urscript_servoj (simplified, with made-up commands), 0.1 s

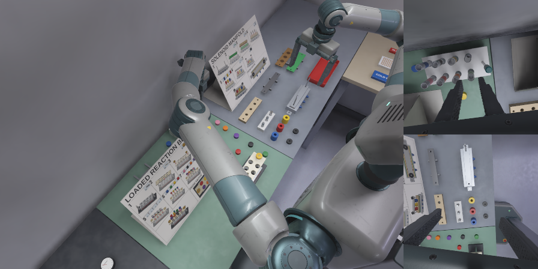R joints 101 81 -82 129 -77 103 -36, 405 -433 323, 0 0 -100, -100 8 0, 128. L joints 94 -11 -116 45 -68 74 -119, 713 -116 145, 0 0 -100, 15 -99 0, 34. Torso joints 810. Base. Camera 153 405 1095, 38 -37 -85, -71 -70 -1
right: servoj([1.7706, 1.4173, -1.4373, 2.2576, -1.3386, 1.8042, -0.6214])
right: rq_move(0)
left: servoj([1.6320, -0.1950, -2.0197, 0.7870, -1.1916, 1.2930, -2.0793])
left: rq_move(186)
set_torso([0.810])
set_base([0.000, 0.000, 0.0000])

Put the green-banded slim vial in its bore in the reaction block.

right: servoj([1.7709, 1.4172, -1.4370, 2.2582, -1.3377, 1.8041, -0.6206])
left: servoj([1.6295, -0.1992, -2.0222, 0.7723, -1.1935, 1.2917, -2.0658])
left: rq_move(196)
set_base([0.000, 0.000, -0.0002])
